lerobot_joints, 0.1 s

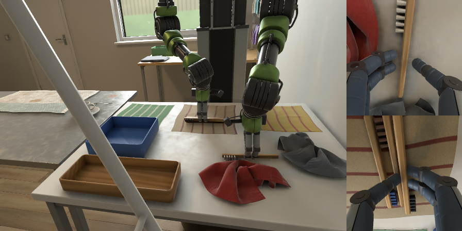R joints -33 -14 85 22 -105 34, 229 -75 33, -1 0 -100, 100 -2 -1, 7, tips 0 -13 145, 12 12 147, -12 12 147. L joints -16 24 38 12 -100 17, 464 91 25, 0 0 -100, -100 -7 0, 24, tips 0 21 145, 12 -20 147, -12 -20 147. Torso joints 810. Base. Camera 1095 -6 451, -88 -21 -42, -19 98 -7
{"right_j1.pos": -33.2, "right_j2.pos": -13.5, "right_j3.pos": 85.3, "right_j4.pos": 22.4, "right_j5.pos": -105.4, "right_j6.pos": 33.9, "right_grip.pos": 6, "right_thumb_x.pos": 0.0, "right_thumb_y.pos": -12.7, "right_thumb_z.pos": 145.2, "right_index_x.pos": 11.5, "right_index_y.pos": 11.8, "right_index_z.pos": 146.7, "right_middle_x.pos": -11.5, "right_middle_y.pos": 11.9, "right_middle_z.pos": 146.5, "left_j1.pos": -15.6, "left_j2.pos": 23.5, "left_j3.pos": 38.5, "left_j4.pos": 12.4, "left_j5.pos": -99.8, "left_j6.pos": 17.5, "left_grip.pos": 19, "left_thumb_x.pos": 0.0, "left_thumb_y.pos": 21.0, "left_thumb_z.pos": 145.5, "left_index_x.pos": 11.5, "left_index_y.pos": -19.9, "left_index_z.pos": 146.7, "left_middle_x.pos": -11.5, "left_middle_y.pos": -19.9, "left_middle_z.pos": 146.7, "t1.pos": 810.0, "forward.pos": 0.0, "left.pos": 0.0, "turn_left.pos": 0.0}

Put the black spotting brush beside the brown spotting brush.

{"right_j1.pos": -33.2, "right_j2.pos": -13.5, "right_j3.pos": 85.4, "right_j4.pos": 22.4, "right_j5.pos": -105.4, "right_j6.pos": 33.9, "right_grip.pos": 9, "right_thumb_x.pos": 0.0, "right_thumb_y.pos": -15.3, "right_thumb_z.pos": 145.2, "right_index_x.pos": 11.5, "right_index_y.pos": 14.3, "right_index_z.pos": 146.7, "right_middle_x.pos": -11.5, "right_middle_y.pos": 14.4, "right_middle_z.pos": 146.5, "left_j1.pos": -15.4, "left_j2.pos": 24.9, "left_j3.pos": 34.8, "left_j4.pos": 12.5, "left_j5.pos": -97.8, "left_j6.pos": 16.7, "left_grip.pos": 19, "left_thumb_x.pos": 0.0, "left_thumb_y.pos": 21.8, "left_thumb_z.pos": 145.4, "left_index_x.pos": 11.5, "left_index_y.pos": -20.5, "left_index_z.pos": 146.9, "left_middle_x.pos": -11.5, "left_middle_y.pos": -20.5, "left_middle_z.pos": 146.9, "t1.pos": 810.1, "forward.pos": 0.1, "left.pos": 0.0, "turn_left.pos": 0.0}
